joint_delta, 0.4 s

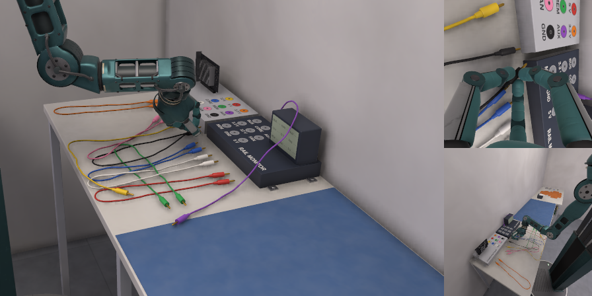R joints 45 7 86 37 -105 5, 450 -173 44, 68 3 -73, 41 -84 34, 8, tips 0 -14 152, 9 5 150, -12 7 152. Torso joints 779. Base. Camera -589 -1072 677, 71 54 -45, 63 -77 6

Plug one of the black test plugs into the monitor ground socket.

R478454599523557658496t500503499i500501500m503498499 B500500500
